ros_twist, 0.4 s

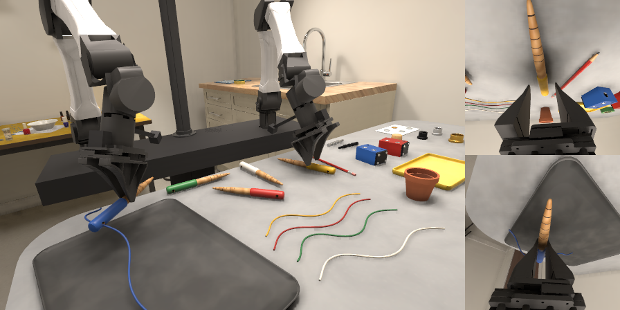R 400 -233 77, 31 -28 -91, 67 74 0, 15. L 361 251 32, 45 18 -88, -37 93 0, 48. Camera 899 -231 312, -86 38 -34, 43 90 -6

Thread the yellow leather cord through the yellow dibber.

right_twist: {linear: {x: 0.058, y: -0.061, z: -0.106}, angular: {x: -0.02, y: 0.00, z: -0.02}}
right_gripper: {position: 0.010}
left_twist: {linear: {x: 0.002, y: 0.002, z: -0.047}, angular: {x: 0.00, y: -0.01, z: 0.01}}
left_gripper: {position: 0.030}
